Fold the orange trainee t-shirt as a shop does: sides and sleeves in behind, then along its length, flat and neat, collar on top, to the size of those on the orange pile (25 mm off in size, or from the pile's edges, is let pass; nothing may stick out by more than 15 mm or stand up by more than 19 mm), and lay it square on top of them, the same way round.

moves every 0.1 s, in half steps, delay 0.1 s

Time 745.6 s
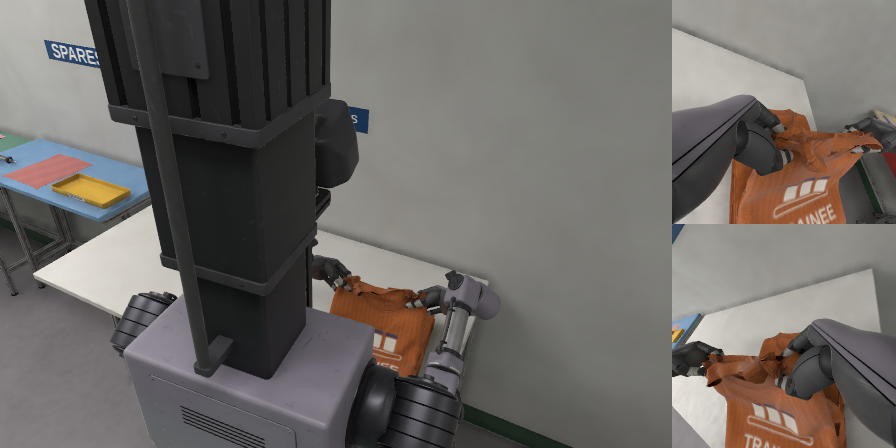C532 R553718504412547511531536588005t512537623i521557626m505558625r489554622l471552610e550704406 L512718521571547447461464415005t513461623i522441626m505442626r489445622l471448609e447704448

R506516515491506499500 L506514515494494507500
R506516515491504499500 L506516515494496507500
R506514515492504501500 L506514515494496507500
R505512513494504500500 L505512513496496506500
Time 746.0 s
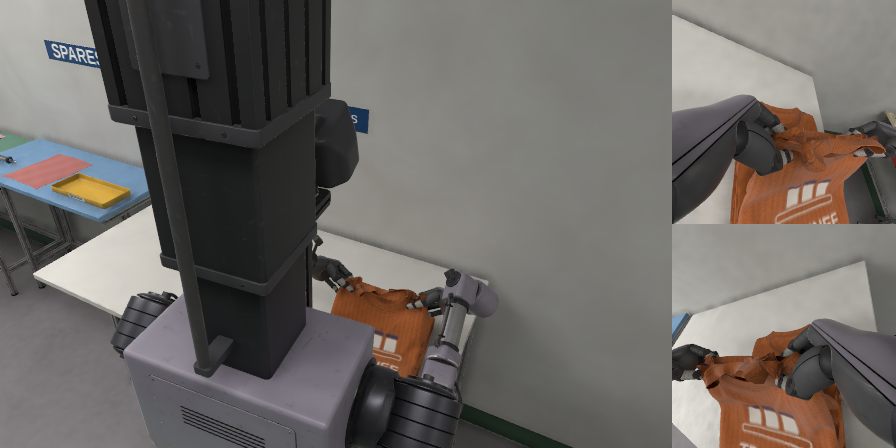C532 R555722507413548511534542584005t512537623i521557626m505558625r489554622l471552610e550701409 L514722524571547447466458416005t513461623i522441626m505442626r489445622l471448609e449701450

R504512511493504499500 L504512511495496504500
R504510509493504499500 L504510509495496504500
L503506507
R503502501 L501502502
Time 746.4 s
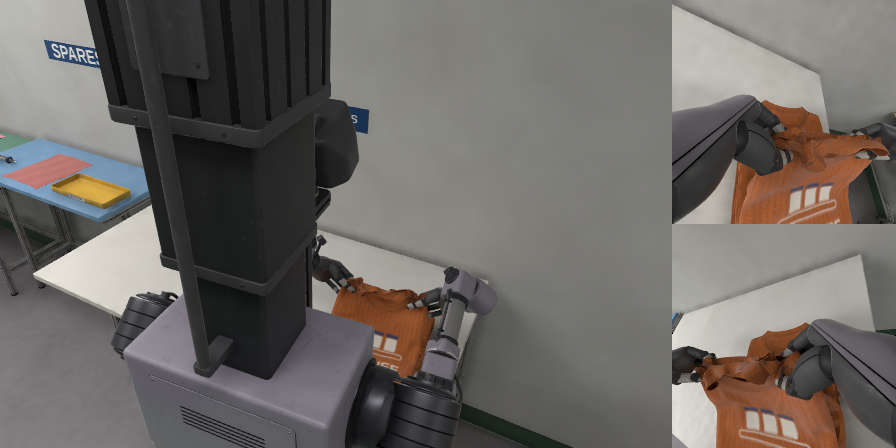C532 R556724510413548511536546581005t511537623i521557625m505558625r489554622l471552610e550700412 L515724526571548448469454417005t513461623i522441626m505442626r489445622l471448609e450699452

hold
hold
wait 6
R499500498 L499500498 B501500500
R498500494 L498500494 B503500500
